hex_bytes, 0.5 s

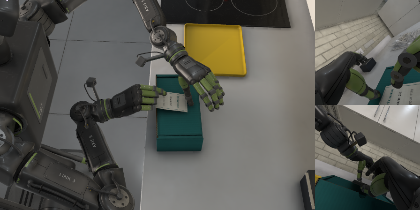R 8 911 686, 89 39 23, 42 -90 -9, 14, tips 15 26 125, 15 68 125, 7 43 74, -10 40 66, -21 39 59. L 127 901 654, 37 76 -53, -44 65 62, 96, tips 18 5 124, 21 -106 124, 4 -106 125, -13 -107 122, -28 -104 103. Base. Camera 1023, 0 81 59, 100 0 0

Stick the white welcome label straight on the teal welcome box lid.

80559D6CEA096D483BFDE80A8837E180878B7E680B7FD7E78017FE7EA8017FB7EB8008008018008008000007EC7FA7F9800800800800800800800800800800800800800800800
